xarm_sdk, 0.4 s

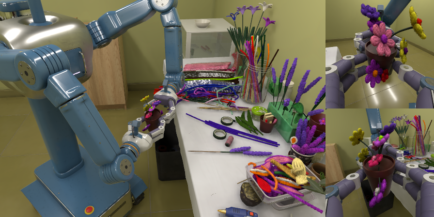R 526 82 126, -34 94 -3, 94 34 -1, 46, tips 0 -32 145, 12 33 146, -12 30 147. L 513 119 117, 34 -93 -18, -94 -34 0, 42, tips 0 31 145, 12 -31 146, -12 -27 146. Camera 976 -381 609, -54 63 -55, 76 64 -1
right.set_servo_cartesian([525.9, 82.1, 126.1, -169.7, -88.3, 99.4])
right.set_gripper_position(312)
right.move_thumb(0.0, -31.9, 145.4)
right.move_index(11.5, 33.2, 146.4)
right.move_middle(-11.5, 29.7, 146.6)
left.set_servo_cartesian([513.0, 119.1, 116.7, -179.2, -79.8, -70.8])
left.set_gripper_position(286)
left.move_thumb(0.0, 30.6, 145.4)
left.move_index(11.5, -31.0, 146.1)
left.move_middle(-11.5, -26.8, 146.0)

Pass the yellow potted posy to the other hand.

right.set_servo_cartesian([527.4, 82.2, 126.4, -170.0, -88.3, 99.7])
right.set_gripper_position(211)
right.move_thumb(0.0, -25.8, 144.4)
right.move_index(11.5, 28.0, 145.6)
right.move_middle(-11.5, 23.7, 145.6)
left.set_servo_cartesian([498.2, 161.1, 124.6, -178.9, -79.1, -71.3])
left.set_gripper_position(595)
left.move_thumb(0.0, 57.4, 145.3)
left.move_index(11.5, -56.7, 146.1)
left.move_middle(-11.5, -55.5, 146.0)
